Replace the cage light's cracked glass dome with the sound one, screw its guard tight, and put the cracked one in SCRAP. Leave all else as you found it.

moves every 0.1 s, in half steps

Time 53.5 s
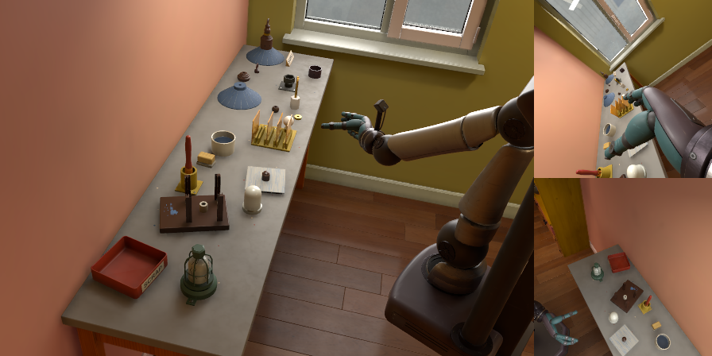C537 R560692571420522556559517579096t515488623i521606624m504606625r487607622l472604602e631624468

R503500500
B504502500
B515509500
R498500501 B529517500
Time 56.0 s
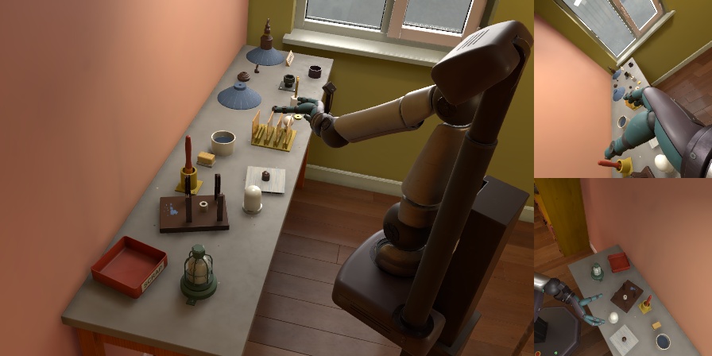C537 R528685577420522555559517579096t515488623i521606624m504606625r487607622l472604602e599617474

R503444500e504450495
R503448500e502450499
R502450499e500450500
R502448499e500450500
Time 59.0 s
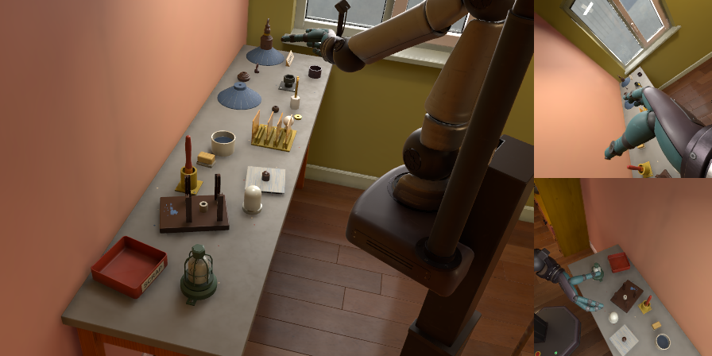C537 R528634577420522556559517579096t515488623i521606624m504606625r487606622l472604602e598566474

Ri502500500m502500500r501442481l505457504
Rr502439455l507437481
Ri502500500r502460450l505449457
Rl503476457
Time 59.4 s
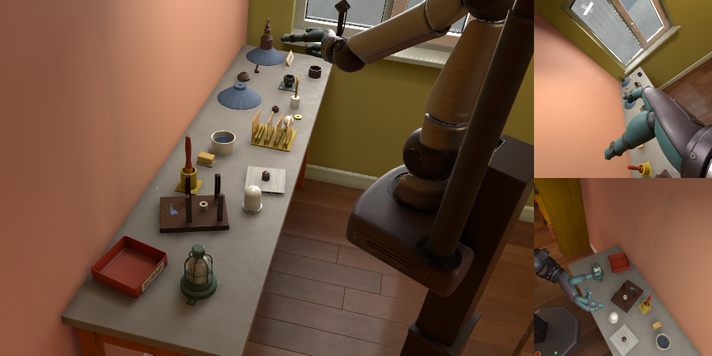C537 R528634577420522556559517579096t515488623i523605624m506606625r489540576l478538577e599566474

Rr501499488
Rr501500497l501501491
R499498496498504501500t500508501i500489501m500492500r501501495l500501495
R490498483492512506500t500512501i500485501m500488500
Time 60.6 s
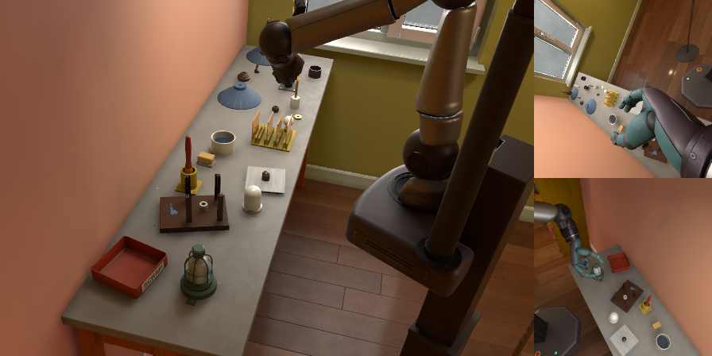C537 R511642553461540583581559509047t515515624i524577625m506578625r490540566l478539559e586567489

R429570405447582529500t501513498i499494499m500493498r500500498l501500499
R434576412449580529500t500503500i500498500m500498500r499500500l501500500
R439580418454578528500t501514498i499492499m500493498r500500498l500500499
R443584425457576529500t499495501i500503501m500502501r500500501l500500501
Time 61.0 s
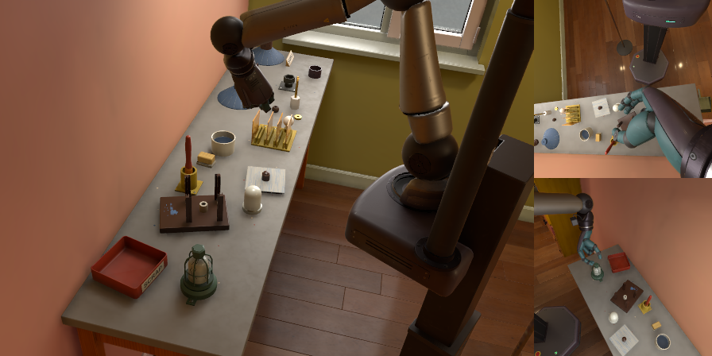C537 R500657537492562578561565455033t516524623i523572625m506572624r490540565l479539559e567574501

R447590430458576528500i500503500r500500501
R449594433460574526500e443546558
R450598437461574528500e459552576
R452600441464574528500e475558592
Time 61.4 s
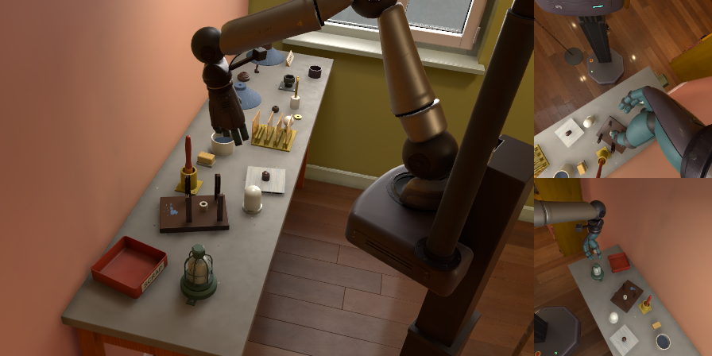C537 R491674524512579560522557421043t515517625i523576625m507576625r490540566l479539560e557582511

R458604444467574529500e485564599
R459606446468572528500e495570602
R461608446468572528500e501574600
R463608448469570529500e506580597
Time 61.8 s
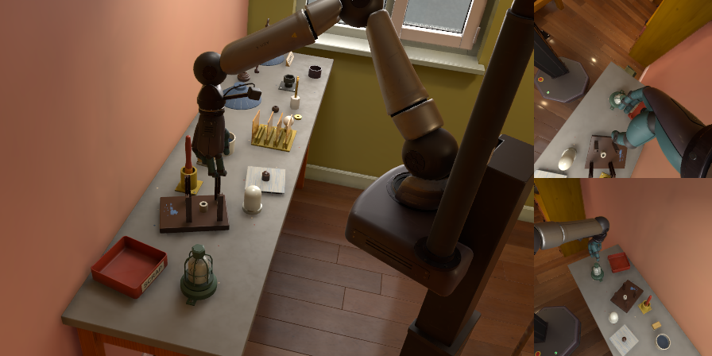C537 R484693513520591536477540411044t515517625i523576625m507576625r490540566l479539560e554593528

R464610450472570530500e509584592
R467612450475570530500e508588583
R468614452477570529500e502584568
R471612452477568529500e485564538
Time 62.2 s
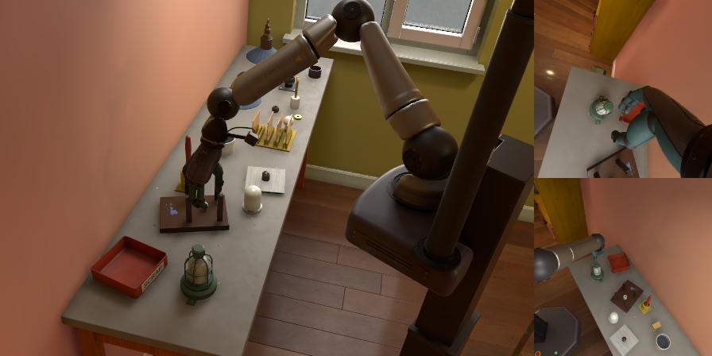C537 R477713503514598515437520425044t515517625i523576625m507576625r490540566l479539560e555608542

R473604455480562527500e468536503
R479590461483554524500e451512473
R485572469488544521500
R490554480492534516500
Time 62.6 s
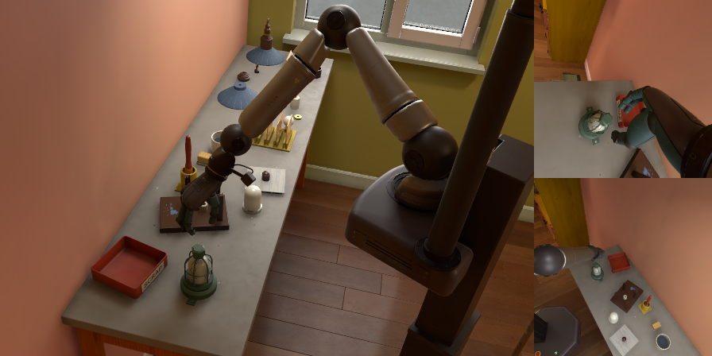C537 R473728496505600503416506445044t515517625i523576625m507576625r490540566l479539560e548612540

R495536489495522511500
R498520494497514507500
hold
R503502500
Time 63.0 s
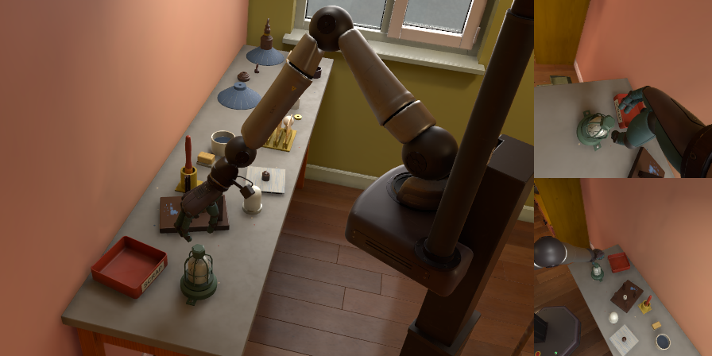C537 R471733495500600500411500455044t515517625i523576625m507576625r490540566l479539560e542611535

hold
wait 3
R506498498
hold
hold
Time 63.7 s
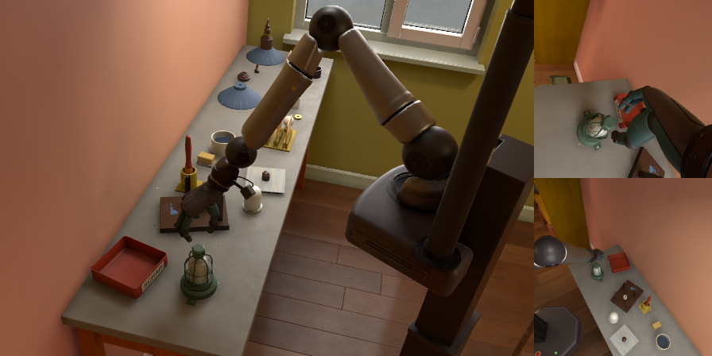C537 R471733494500600500411500455044t515517625i523576625m507576625r490540566l479539560e542611534

hold
R503514500500504500500
R502528499500506500500
R499546496500510500500
R498552494500512500500
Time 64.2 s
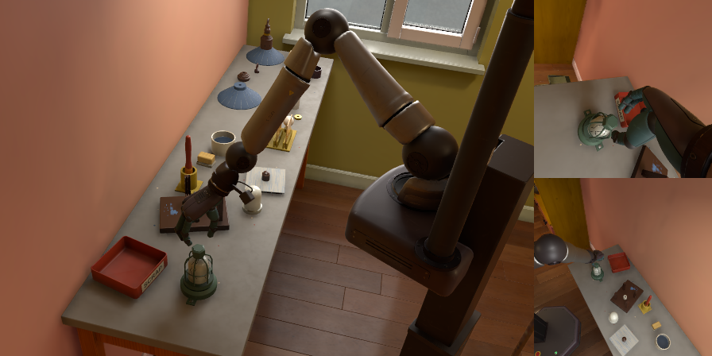C537 R471737494500600500409500458044t515517625i523576625m507576625r490540566l479539560e539612532

R501552494500514500500
R503544498500514500500t500506500i500496500m500495500
R503534500501512502500
R504526502501510502500t500506500i500496500m500495500
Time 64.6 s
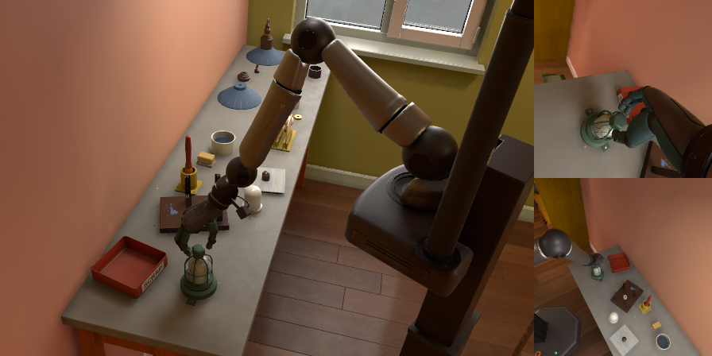C537 R471746494500600500406500465037t515521625i523574625m506572625r490540566l479539560e532616526

R503516500t500505500i500496500m500495500
Rt500505500i500496500m500495500
Rt500505500i500496500m500495500
Rt500500499i500496500m499500500
Rt501508498i500497499m500496498
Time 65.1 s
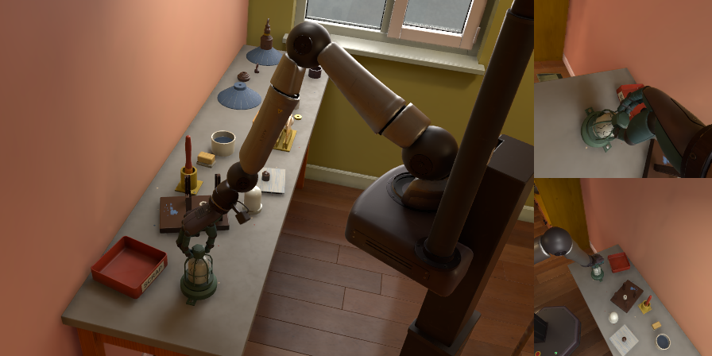C537 R471748494500600500405500468029t515525625i524569625m506569626r490540566l479539560e530617524

Rt502524492i499490497m499488495r500500497l500500498
Rt504537485i498483495m499481492l501500497
R503498500500496500500t505541482i498481494m499480491r500500497
R503498498500480500500t505539482r500500497l501501497
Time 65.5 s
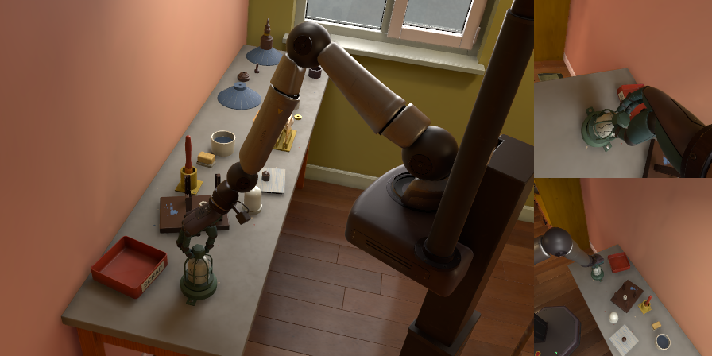C537 R471748493500600500406500467025t515528624i524568625m506567625r490540563l479539557e530617524

R503498498499458498500t505539482m500480491r500500497
R503500498499434498500i497481494l500500498
R502498499498416501500r500500497l500500498e608664661
R502496499500404503500
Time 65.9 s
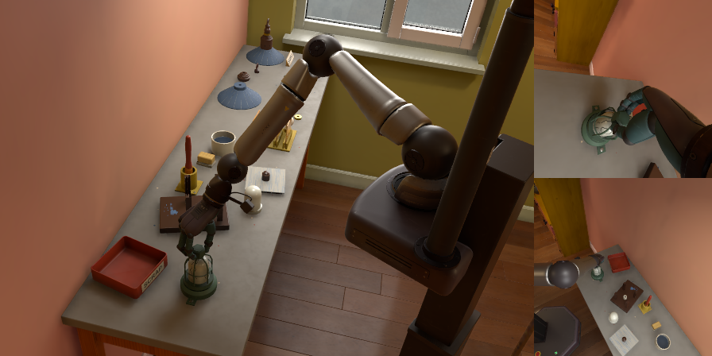C537 R471748494501600501426501432022t523529624i523568625m506565624r490540560l479540554e542632545

R503496498498388501500t496538483m500483493r500501497l500501498
R505496496498374501500
R508496497497366500500t490537482i498480493m500485493r500501498l500501498
R508496497497362500500
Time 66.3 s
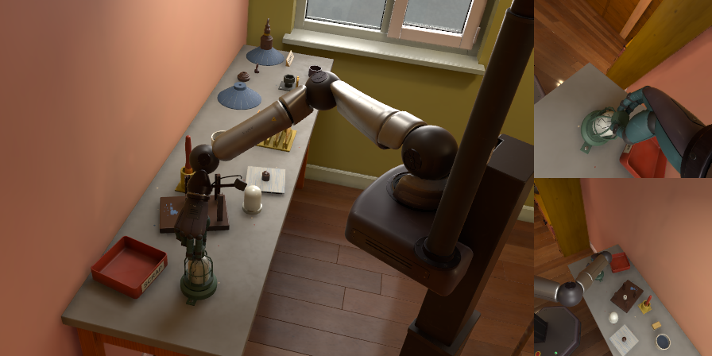C537 R471748494500600501492501400023t520529624i523568625m506566625r490541557l478541552e546659552

R505498497497364500500
R502498496499364498500t496537482i498481493m500481491r499501499l500501499
R502498496499364498500
R502498496500364497500e407494387
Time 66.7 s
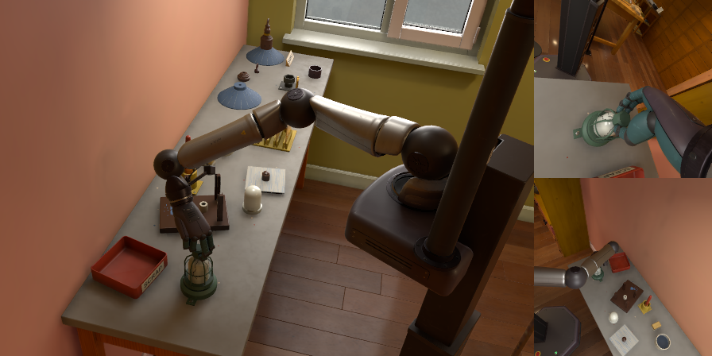C537 R471748494499600500568500427023t514529624i525566624m507568625r490542556l478542551e530664537

R502496496502366499500i497484494r500502499
R504496495502366499500
R504496495502364499500
R504496495502364499500t504538482i496485495
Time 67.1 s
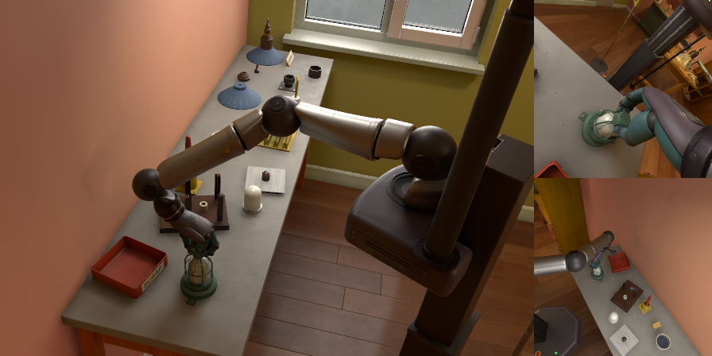C537 R471748494500600500600500500023t513528624i525565624m507568625r490543556l478542551e519661521

R505496494502364499500
R506496495500364500500
R506496495500364500500
R506496498501364502500
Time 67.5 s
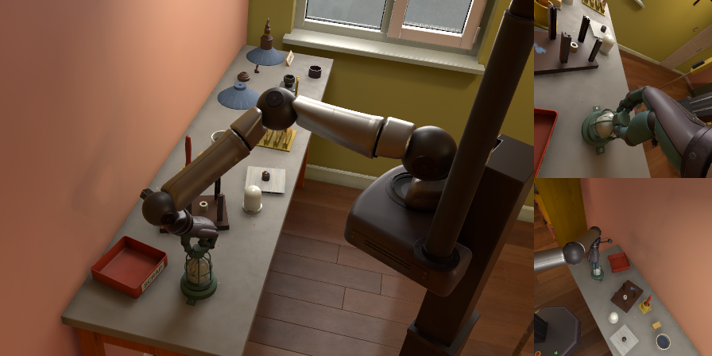C537 R470748494500600499568501573023t514528624i525566624m507567625r490543556l478542551e516653516

R506496498503364500500
R506496498503364500500
R507496500500364500500
R507496500500364500500
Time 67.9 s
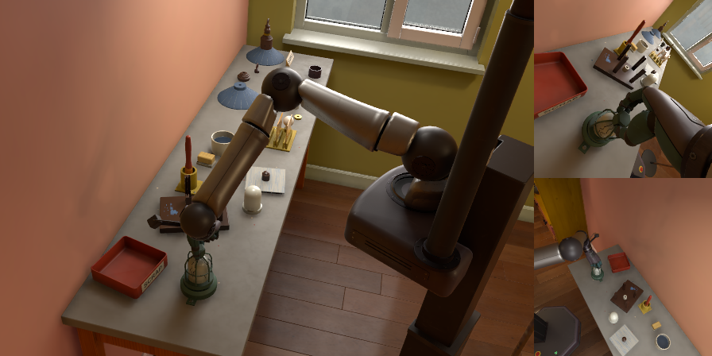C537 R470748493500600500492500600023t514528624i525566625m507568625r490543556l478542551e518642519

R506496501500364500500
R506496501500364500500t504538482i497483494e546444553
R507496503500366500500
R507496503498366501500
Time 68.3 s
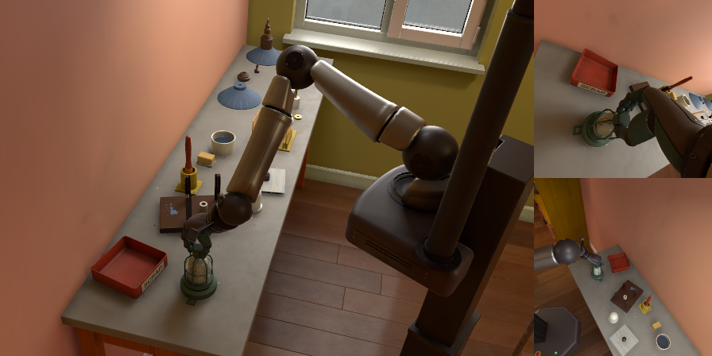C537 R471747493501600500422500562023t514528624i525565624m507567625r490543556l478542551e525632527

R504496502498364501500
R504496502498364501500
R504496502500364503500
R504496502500364503500
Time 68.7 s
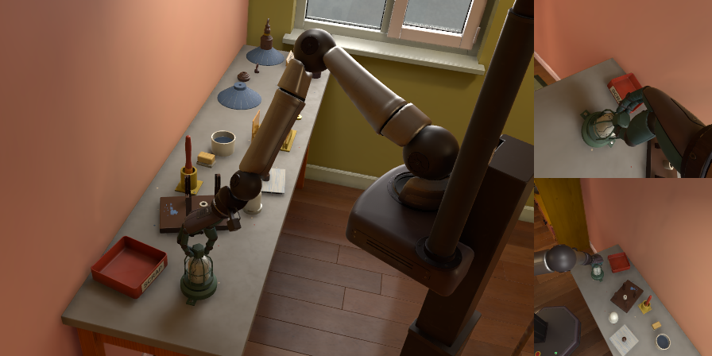C537 R471747493500600500401500485023t514527624i525565624m507567625r490543556l478542551e535625536

R504496502500364500500
R504496502500364500500e508524519
R504496502500364500500
R503496500497370500500
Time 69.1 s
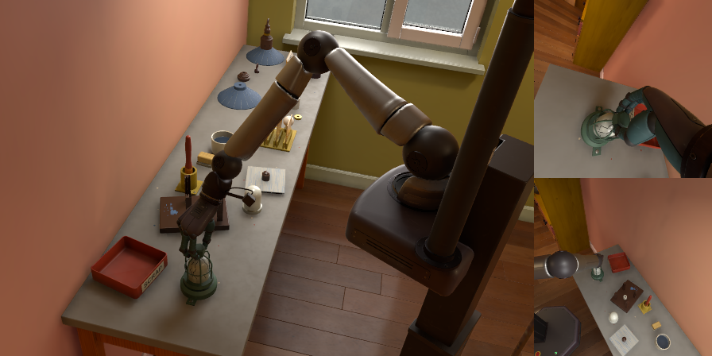C537 R471747494500600501436500423023t515527624i525565624m507567625r490543556l478542551e537628540

R503496500499386498500t504540482m498481492
R503496500499408498500t502527491i497490497m499488496
R503496500499438498500t500507498i499497499m500497499
R503496500499462498500t498498500i500501500m501502500
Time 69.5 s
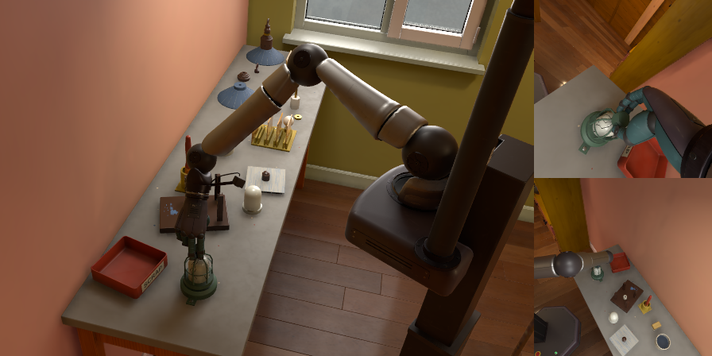C537 R471747494499600500492500400025t518527624i525567625m507567625r490543556l478542551e532635538

Rt498496500i501502500m501504500
R504498499499498498500t497492500i500506500m501507500r500499501l500500501
R506498498499522498500t497492500i499508500m500508500r500498504l500498504
R506498498499548498500t498494500i498509500m499504500l500499503
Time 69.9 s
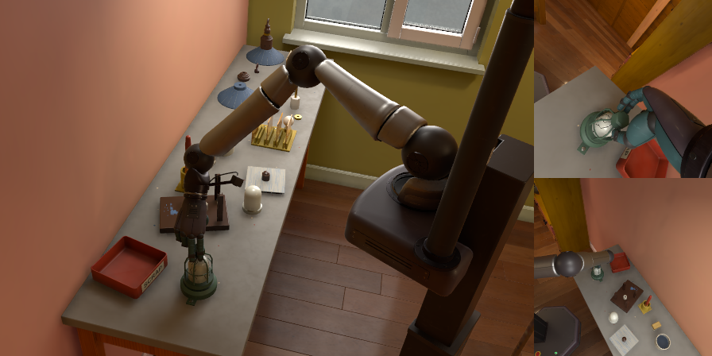C537 R470747494500600500493500400038t515520624i526572625m507573625r490542557l478542552e532636537

R507498500500584500500t500499500i498502500r500498506l500499504
R504496499500610500500r500499504
R506496501500626500500l501498504
R504498502500632500500r500500502
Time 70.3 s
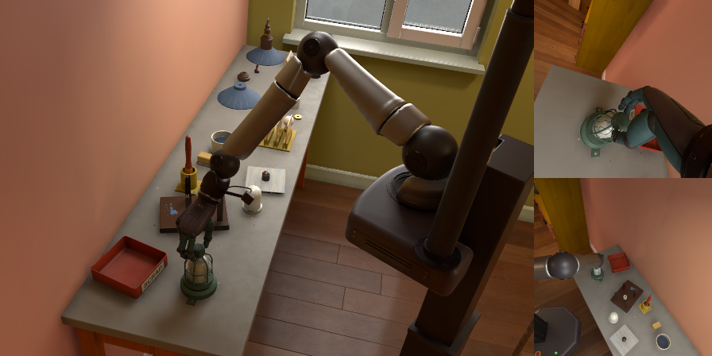C537 R471747493500600500431500428040t515519624i524574625m506575625r490540563l478540557e538628540

R504498502500632500500r500500502l501499503e498470484
R504500502500632500500r500500502
R506500501502632499500r500500502e467502467
R506500501502632499500
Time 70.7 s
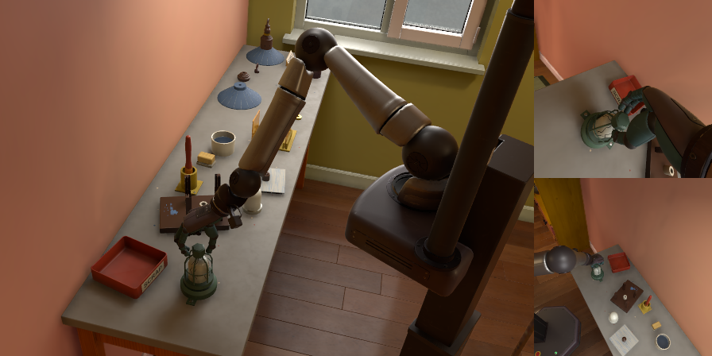C537 R470747494500600499400500501040t515519624i524574625m506575625r490540565l479539559e536625537

R506500501502632499500
R504500499502632499500e440534440
R505498496502632499500
R505498496502632499500
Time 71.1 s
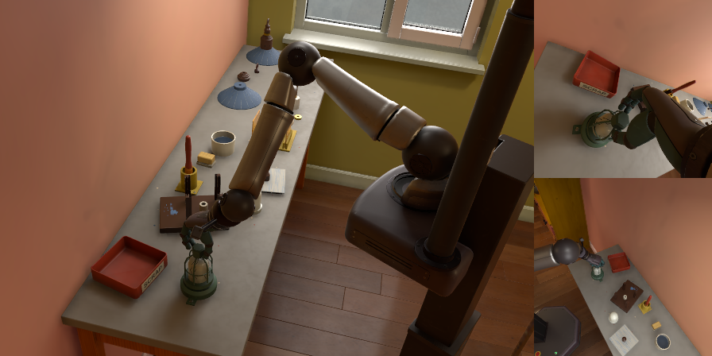C537 R471747494500600499432501573040t515519624i524574625m506575625r490540566l479539559e526630528

R505498496502632499500e449556443
R505500496502632499500
R505500496502632499500
R502500496500632500500
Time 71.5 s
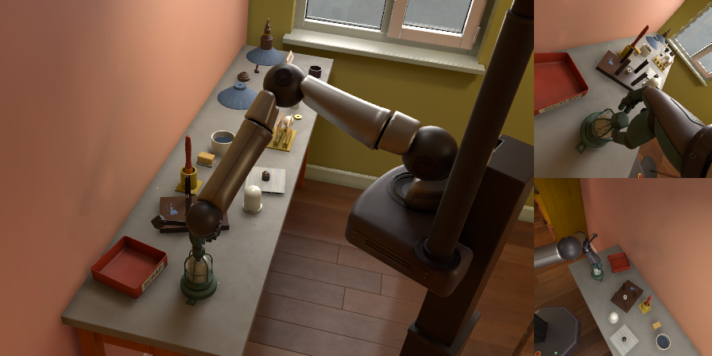C537 R471747494500600500506500600040t515519624i524574625m506575625r490540566l479539559e519639519

R502500496500632500500
R503500498499632498500e486572483
R502498499499632498500
R502498499499632498500
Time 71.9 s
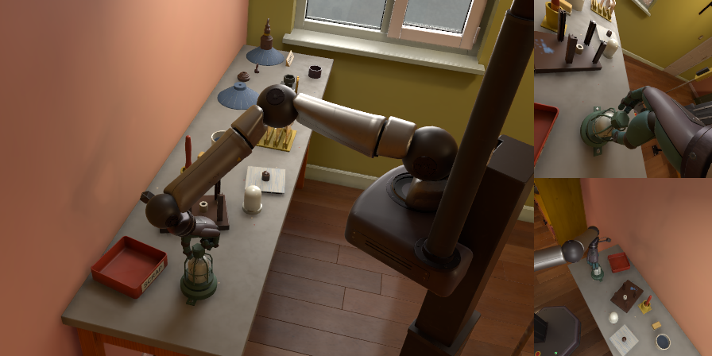C537 R471747494500600500577500564040t515519624i524574625m506575625r490540566l479539559e516651516

R503498500500630500500
R503500500500630500500
R503500500500630500500
R503498500500632500500
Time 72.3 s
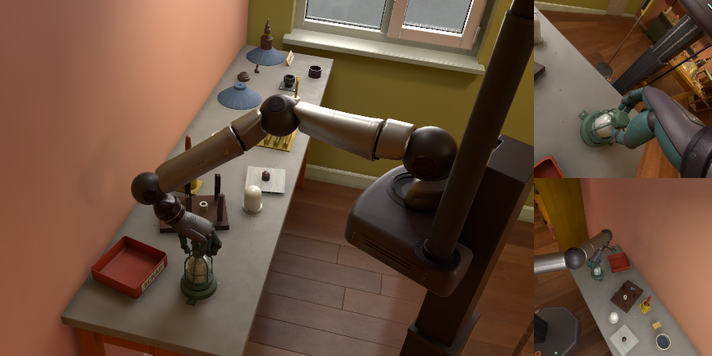C537 R471747493500600500599500489040t515519624i524574625m506575625r490540566l479539559e518659519

R503498500500632500500
R504498502498632501500
R504498502498632501500
R503498500498632501500
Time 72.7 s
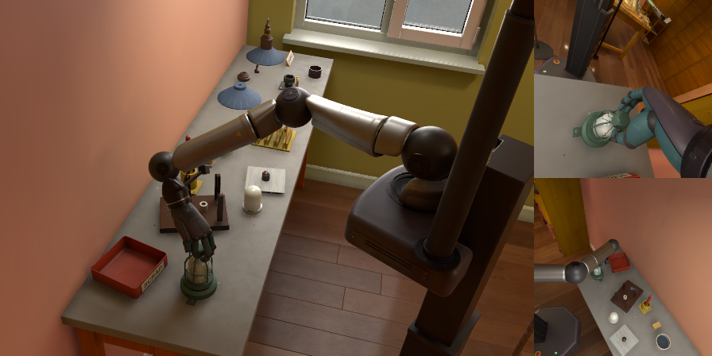C537 R471747494500600500561500420040t515519624i524574625m506575625r490540566l479539559e527662534

R503496500498632501500
R503496500500626503500
R504496499500610503500
R504498499500588503500t500504500i500496500m500496500
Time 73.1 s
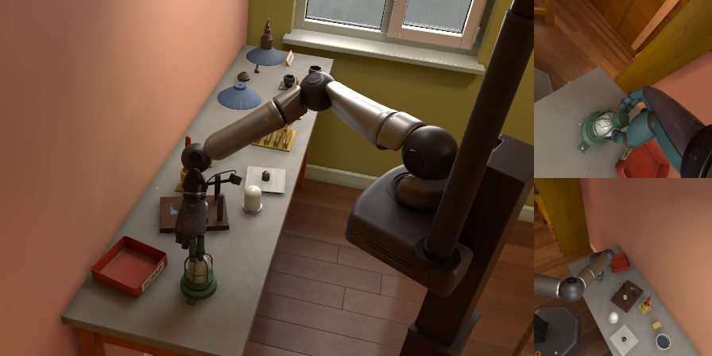C537 R471747494501600500498500400040t515519624i524574625m506575625r490540566l479539559e542658549

R504498499498560501500
R504498499498536501500t500504500m500496500
Rt500504500i500497500m500496500
Ri500497500m500496500
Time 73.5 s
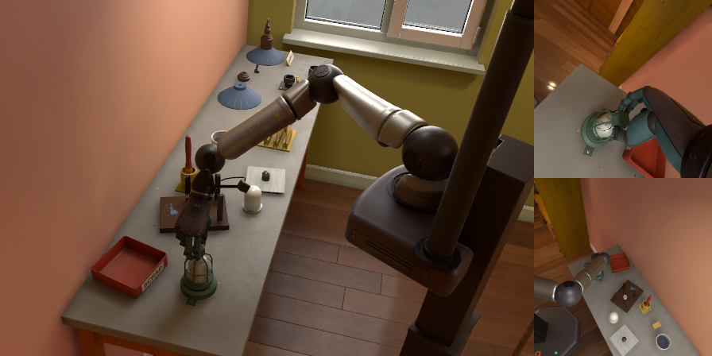C537 R471747494500600499470500405031t515524624i524570625m506570625r490540566l479539559e547654553

Rt500503500i500497500m500496500
Rt500499500i500497500m500501500
Ri500499500
R503500500500494500500t501512497i499496499m500494498r500500499
R503500500500476500500t502528491i498488497m499486495r500500497l500500498
